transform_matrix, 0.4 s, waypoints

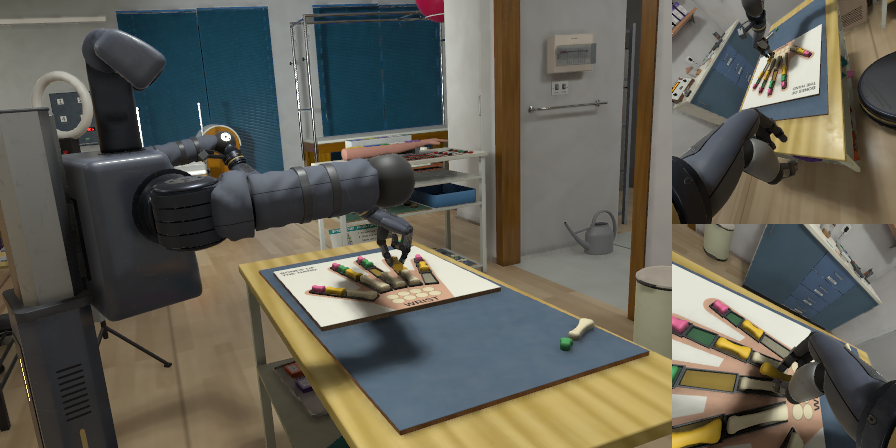R 608 -111 77, -1 -1 -100, 79 -62 0, 4, tips 15 32 124, 16 57 125, 6 45 63, -10 43 56, -22 42 51. L 520 410 162, 0 0 -100, -24 97 0, 20, tips 15 -23 125, 15 -71 126, 7 -44 74, -10 -41 66, -21 -39 60. Base. Camera -248 -1002 463, 59 77 -23, 78 -62 -8
right matrix: 0.615 0.788 -0.008 0.608 0.788 -0.615 -0.007 -0.111 -0.011 -0.002 -1.000 0.077; gripper: 0.004; thumb: 0.015 0.032 0.124; index: 0.016 0.057 0.125; middle: 0.006 0.045 0.063; ring: -0.010 0.043 0.056; little: -0.022 0.042 0.051
left matrix: -0.970 -0.244 0.002 0.520 -0.243 0.970 0.002 0.410 -0.002 0.002 -1.000 0.162; gripper: 0.020; thumb: 0.015 -0.023 0.125; index: 0.015 -0.071 0.126; middle: 0.007 -0.044 0.074; ring: -0.010 -0.041 0.066; little: -0.021 -0.039 0.060
base: 0.000 0.000 0.000

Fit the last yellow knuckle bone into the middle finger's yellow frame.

right matrix: 0.343 0.939 -0.003 0.622 0.939 -0.343 0.002 -0.026 0.001 -0.004 -1.000 0.068; gripper: 0.000; thumb: 0.017 0.043 0.121; index: 0.018 0.045 0.121
left matrix: -0.970 -0.244 0.002 0.520 -0.244 0.970 0.002 0.410 -0.002 0.001 -1.000 0.162; thumb: 0.015 -0.022 0.125; index: 0.014 -0.072 0.126; middle: 0.007 -0.043 0.073; ring: -0.010 -0.040 0.065
